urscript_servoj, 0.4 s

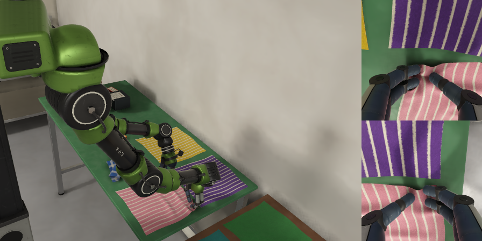R joints -2 24 50 41 -76 81, 584 -130 15, -1 0 -100, 1 -100 0, 14, tips 0 -20 144, 12 10 145, -12 12 145. L joints -10 25 48 43 -71 86, 582 63 16, 0 -1 -100, 0 -100 1, 14, tips 0 21 144, 12 -11 145, -12 -11 145. Torso joints 809. Base. Camera -150 -887 1071, 54 66 -52, 80 -59 9
servoj([-0.0408, 0.4152, 0.8667, 0.7218, -1.3315, 1.4091]) # right
rq_move(227) # right
set_thumb([0.000, -0.020, 0.144]) # right
set_index([0.012, 0.010, 0.145]) # right
set_middle([-0.012, 0.012, 0.145]) # right
servoj([-0.1697, 0.4310, 0.8402, 0.7439, -1.2318, 1.5009]) # left
rq_move(226) # left
set_thumb([0.000, 0.021, 0.144]) # left
set_index([0.012, -0.011, 0.145]) # left
set_middle([-0.012, -0.011, 0.145]) # left
set_torso([0.809])
set_base([0.000, 0.000, 0.0000])

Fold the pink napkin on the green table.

servoj([-0.0430, 0.4161, 0.8584, 0.7227, -1.3256, 1.4066]) # right
rq_move(136) # right
set_thumb([0.000, -0.036, 0.146]) # right
set_index([0.012, 0.041, 0.146]) # right
set_middle([-0.012, 0.039, 0.146]) # right
servoj([-0.1713, 0.4324, 0.8305, 0.7424, -1.2244, 1.4981]) # left
rq_move(137) # left
set_thumb([0.000, 0.035, 0.146]) # left
set_index([0.012, -0.041, 0.146]) # left
set_middle([-0.012, -0.038, 0.146]) # left
